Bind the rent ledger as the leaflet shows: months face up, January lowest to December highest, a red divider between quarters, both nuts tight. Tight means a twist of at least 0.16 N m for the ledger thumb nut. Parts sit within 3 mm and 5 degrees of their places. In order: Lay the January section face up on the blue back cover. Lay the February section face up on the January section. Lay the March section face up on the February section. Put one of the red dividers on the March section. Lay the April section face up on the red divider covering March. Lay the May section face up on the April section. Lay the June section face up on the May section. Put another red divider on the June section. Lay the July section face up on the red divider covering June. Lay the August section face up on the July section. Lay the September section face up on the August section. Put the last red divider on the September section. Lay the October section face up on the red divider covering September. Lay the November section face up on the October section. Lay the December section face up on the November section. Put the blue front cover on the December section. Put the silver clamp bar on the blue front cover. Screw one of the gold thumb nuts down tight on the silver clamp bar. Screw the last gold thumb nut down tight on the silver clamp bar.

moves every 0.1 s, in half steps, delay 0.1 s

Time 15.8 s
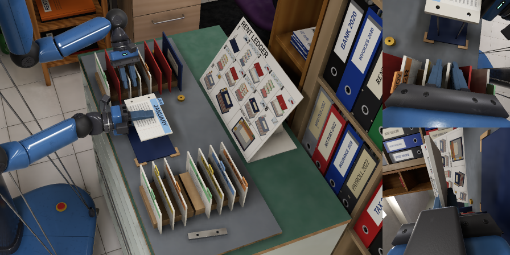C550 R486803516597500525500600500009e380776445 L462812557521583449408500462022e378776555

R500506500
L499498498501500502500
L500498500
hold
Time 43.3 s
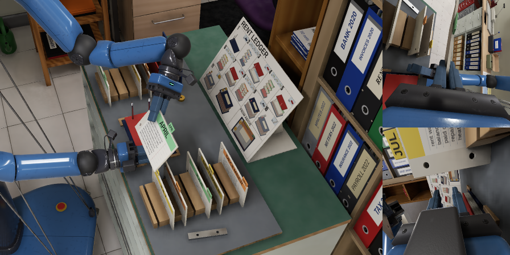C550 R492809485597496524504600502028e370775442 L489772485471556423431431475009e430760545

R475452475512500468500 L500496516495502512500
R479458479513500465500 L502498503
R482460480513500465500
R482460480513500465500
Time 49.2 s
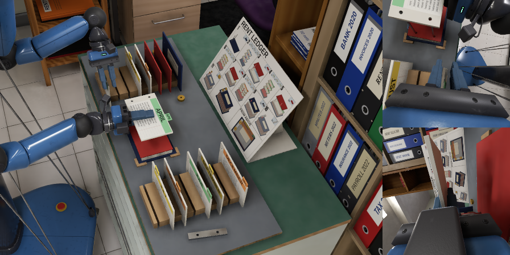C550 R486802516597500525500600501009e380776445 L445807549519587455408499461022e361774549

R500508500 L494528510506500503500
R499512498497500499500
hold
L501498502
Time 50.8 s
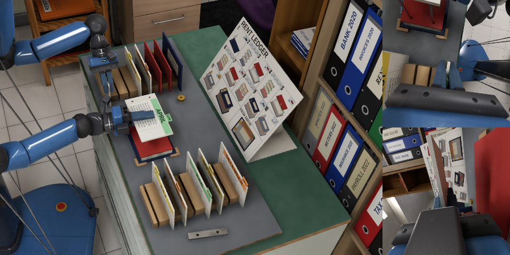C550 R486802516597500525500600500009e380776445 L444812551517589458408499461009e360774549

hold
hold
hold
R499500498
R499500498500498500500 L503500501
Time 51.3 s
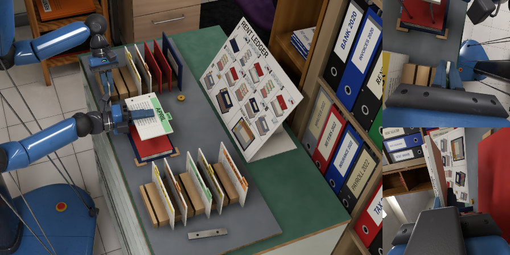C550 R486801516597500525500600500009e379776444 L444812551517589458408499461009e360774549

R499502498
R500504500
R500506500
R500508500
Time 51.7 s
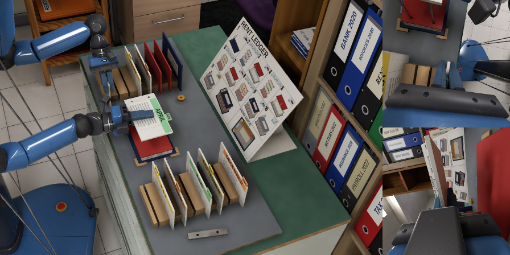C550 R486802516597500526500600500009e379776444 L444812551517589458408499461009e361774549

R500510500
R500510500
hold
hold
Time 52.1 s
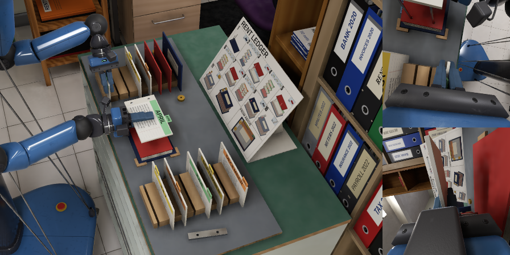C550 R486804516597500526500600500009e379776444 L444812551517589458408499461009e361774549

R501500502
hold
R500502500500500500523 L503496498
R500508500 L506478490497500495500
R500516500 L510456481492500493500
R500526500 L515434469486500492500
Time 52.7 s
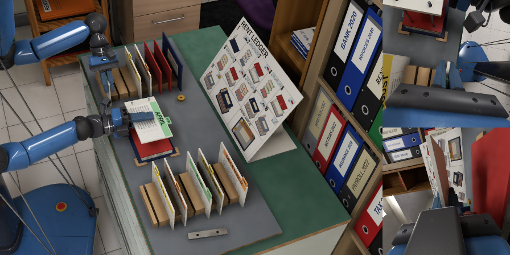C550 R486806516597500526500600500028e380776445 L445808548519587455408500461009e361774549

R500530500 L519416457483500491500
R500530500 L521410452483502491500
R500528500 L520408450482502492500
R501520497 L522408449482500492500
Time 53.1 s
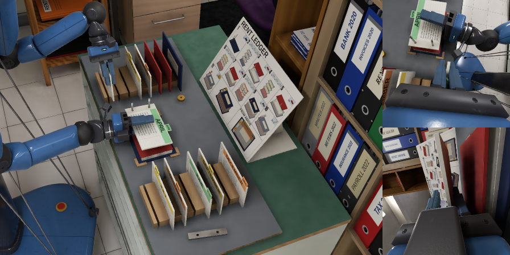C550 R486813516597500526500600500032e382776447 L450789539524580445408501461009e366775552

R505512488 L522408449482500492500
R516506463 L520408450480500493500
R528502436 L523414446482502496500
R536500418 L530438435483502507500
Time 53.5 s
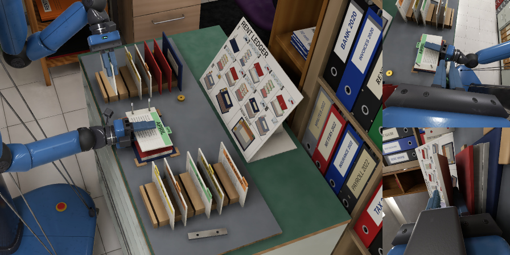C550 R489814509597500526500600500032e381776446 L454769527527571435408500461009e376776555

R538500412 L538464424483504519500
R537500415 L541488422485506527500
R530498426500502500496 L542504424490506531500
R501486449 L543510425491506533500
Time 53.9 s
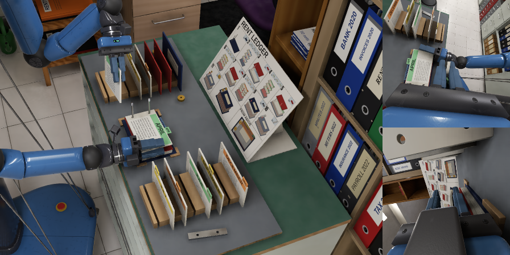C550 R497814491597500526500600500032e377776445 L463765510512567427409479465009e393775555

R472474470501500497500 L541510426488506532500
R453466485503496485500 L539508426488506532500
R447462495505494472500 L539508426491504533500
R451462502506494467500 L541510426491504533500
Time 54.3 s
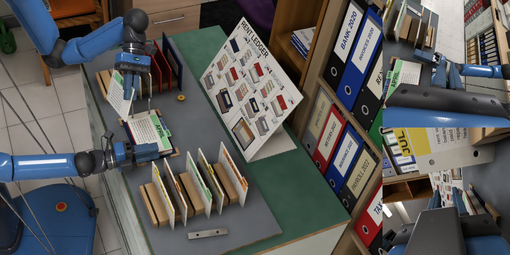C550 R488807486596490527510600502028e368775441 L472767494492562422415454472009e408771550

R456466507506492467500 L542510428490506531500
R457470510506492465500 L536508441491504525500
R457470508506492465500 L527506458495502519500
R454468508506492467500 L513504479497502511500
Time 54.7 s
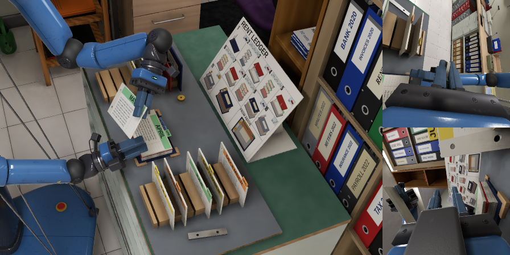C550 R479801488588465532534594507028e368775440 L479769481478554419425437479009e419766545

R454468508507492464500
R454470508507492464500
R453470506506492467500
R455472505506492467500
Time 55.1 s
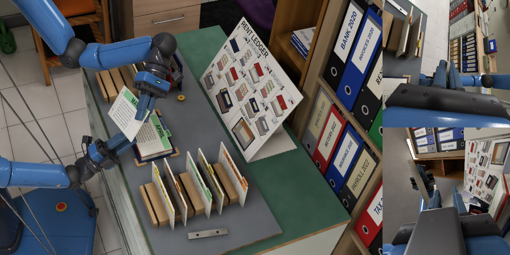C550 R467793489572440534559580515028e371775442 L480769480477553419426436479009e420765545

R458470507506492467500
R473458513506494469500
R493446520504496475500
R519434526503498485500
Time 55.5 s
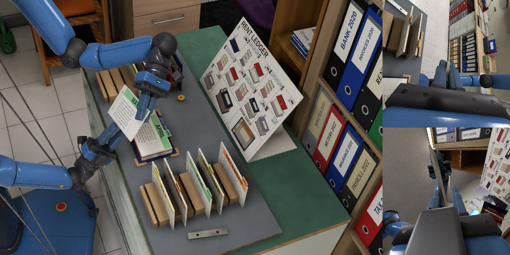C550 R462786492558426535572566520028e375776444 L480768480476553419427435479009e421765545

R539436529
R540446526
R533458518
R518476508
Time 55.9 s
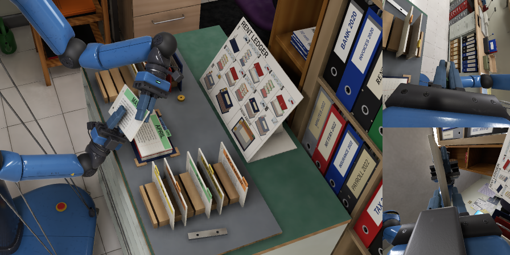C550 R470774497557425535573565521028e377776445 L480769480477553418426436479009e420765545

hold
R498500501
R498500501500500500472
hold
hold
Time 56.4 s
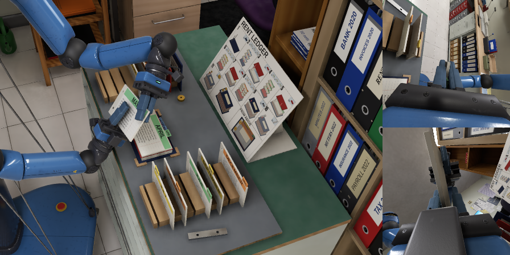C550 R471773498557425535573565521028e377776445 L480769480477553419426436479009e420765545

hold
hold
hold
hold
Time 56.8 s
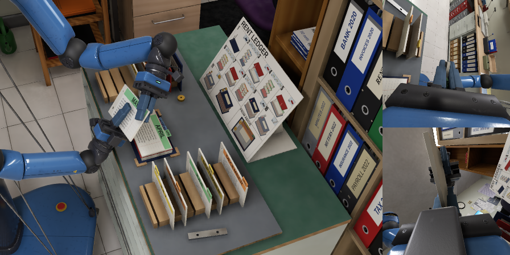C550 R471773498557425535573565521009e377776445 L480769480477553419426436479009e420765545

hold
L500498500500500500513
hold
hold
L500500500
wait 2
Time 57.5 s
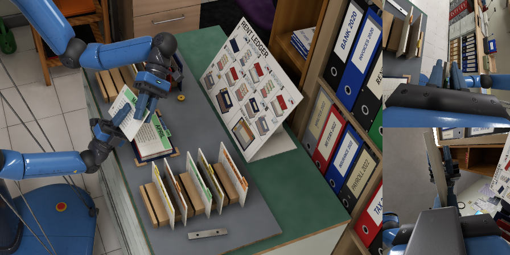C550 R471773498557425535573565521009e377776445 L480769480477553418426436479022e420765545

R497502499 L501498502
R488518495499500503500 L511486512502500499500
R482536492499502510500 L525480520503498496500
R493538504496504521500 L543500511508498486500
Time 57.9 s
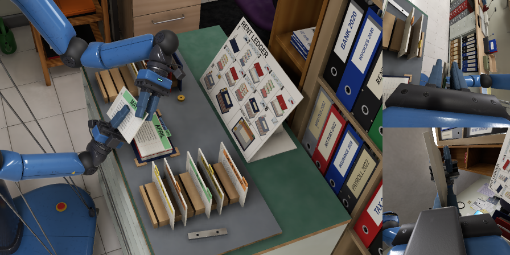C550 R469777497560427534571568520009e375776444 L483766482478554419426437478022e423764545

R509530520494506531500 L556526494514498476500
R518526524494508535500 L560540480518498471500
R519528526493508536500 L561546477518496471500
R517528527493508536500 L560548476518496471500
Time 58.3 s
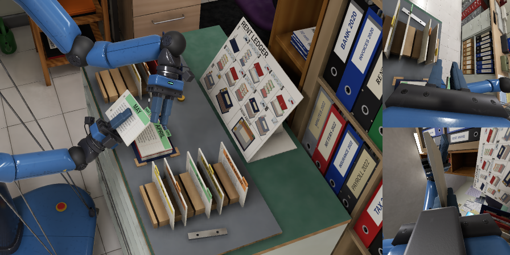C550 R472784501577446533553584513009e372775439 L495774479491566426416455471022e427760542

R516528525493508536500 L561546477520496470500
R515528526493508536500 L561546477519496469500
R515528526493508536500 L561544477517496470500
R515528526493508536500 L560544476518496471500
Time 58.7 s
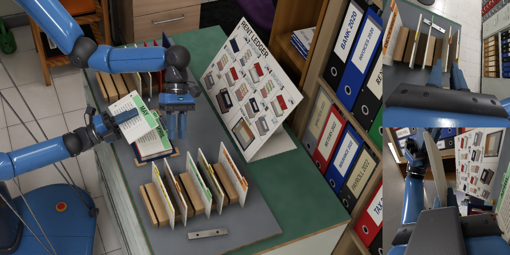C550 R476791508592474529525597505009e372775437 L510785473510577437409482463022e430757537

R516530525494508535500 L558542477518498471500
R522532527494508535500 L548534483514498476500
R530536529494506531500 L534524488510498481500
R536534528497504520500 L519514494
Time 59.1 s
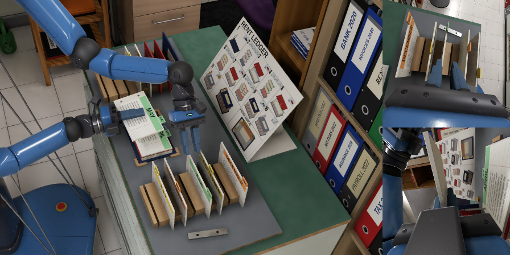C550 R481797513597496526504600501009e375776439 L519792470522580444408499462022e433754533

R537528521499502510500 L506506499503498496500
R522516511
hold
R499500498
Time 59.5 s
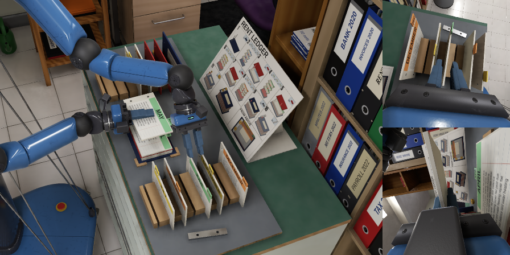C550 R486801516597500525500600500009e379776444 L520792470524580445408501461022e433754532

hold
hold
hold
L498500501
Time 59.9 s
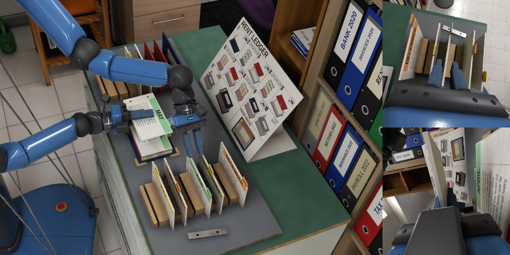C550 R486801516597500525500600500009e379776444 L520792470524580445408501461022e433754532

hold
hold
hold
R500500500500502500500 L497518499
R501500502500504500500 L498542501
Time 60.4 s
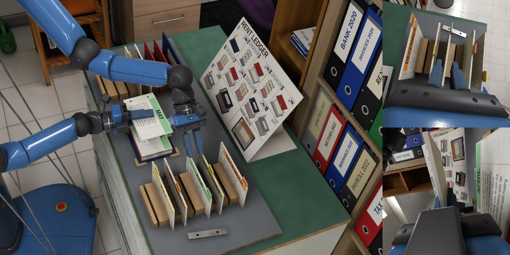C550 R486801516597500524500600500009e379776444 L520793470524580445408501461022e432755532

L498564501503500501500
R501500502 L501572502504500503500
R500502500 L500566500503500501500
R500504500 L500548500502500499478
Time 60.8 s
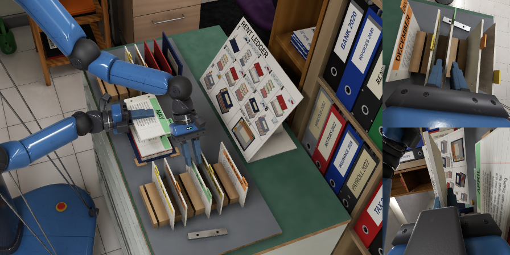C550 R486801516597500523500600500009e380776445 L520807470523581446408500461022e433754532

R500506500 L498526501
R500506500
R498508501
R498510501
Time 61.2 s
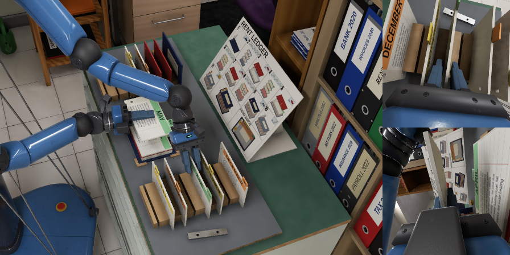C550 R486803516597500523500600500009e380776445 L520812470523582447408501461020e433754532

hold
hold
hold
hold
hold
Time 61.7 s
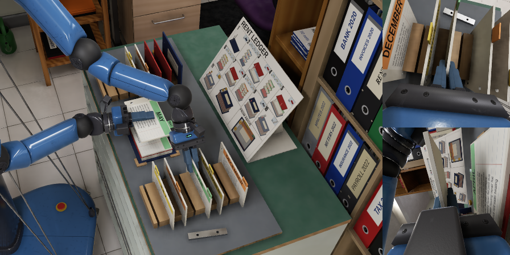C550 R486804516597500523500600500009e380776446 L519812470523582447408501461009e433754532

hold
hold
L502498499
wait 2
R500508500500500500513
R500518500
R500526500
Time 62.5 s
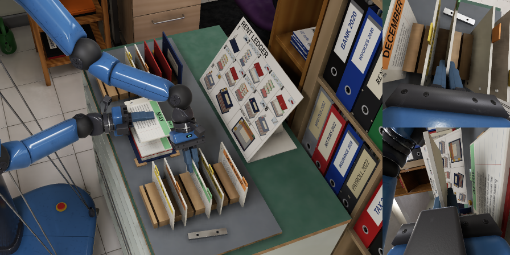C550 R486805516597500523500600500009e381776446 L520812470523582447408501461009e433754532

R499532498
R500530500 L500498500500500500500
R500526500
R501520497
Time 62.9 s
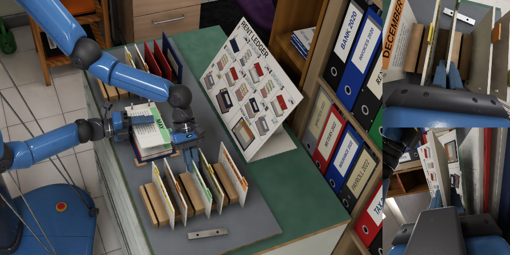C550 R486812516597500523500600501022e383776448 L520812470523582447408500461009e433754532

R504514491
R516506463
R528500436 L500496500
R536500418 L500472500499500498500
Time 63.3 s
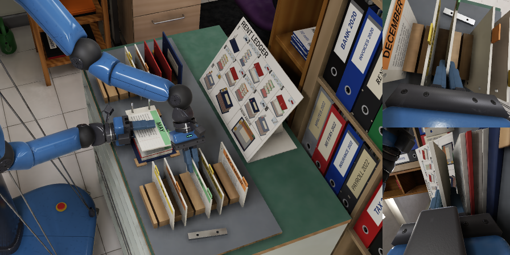C550 R489814511597500523500600500022e381776447 L520812470523582447408500461009e433754532

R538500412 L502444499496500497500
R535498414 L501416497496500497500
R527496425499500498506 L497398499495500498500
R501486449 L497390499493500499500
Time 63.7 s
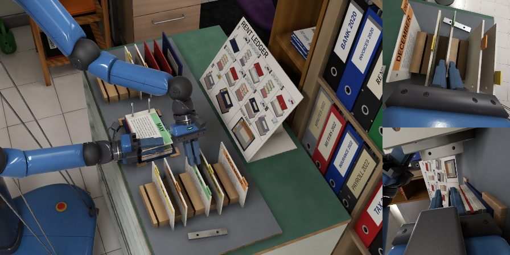C550 R497814492597500523500600500022e377776445 L520797469524580445408501461010e432755533

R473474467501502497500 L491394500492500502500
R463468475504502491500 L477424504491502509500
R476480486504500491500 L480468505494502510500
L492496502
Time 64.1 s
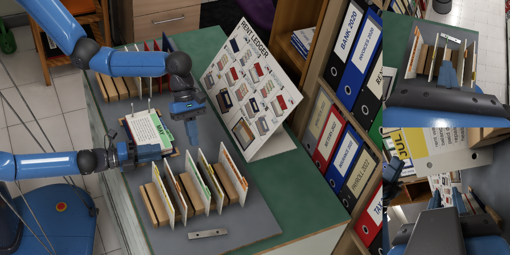C550 R492809485597496523504600502028e370775442 L517778470522578441408496461000e433755533

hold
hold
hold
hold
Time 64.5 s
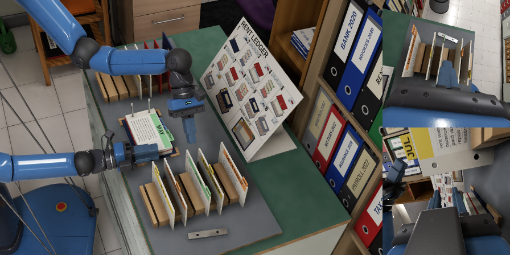C550 R492809485597495523505600502028e370775442 L517779470520578440408495462000e433755533

hold
L503524498503500498522
L510552497507500496500
L511564496507500496500
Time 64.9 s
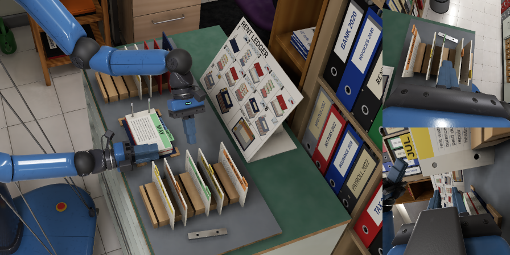C550 R491809485597495523505600502028e370775442 L517782470521578442408496462000e433755533

L511558496507500496500
L506534499
hold
hold
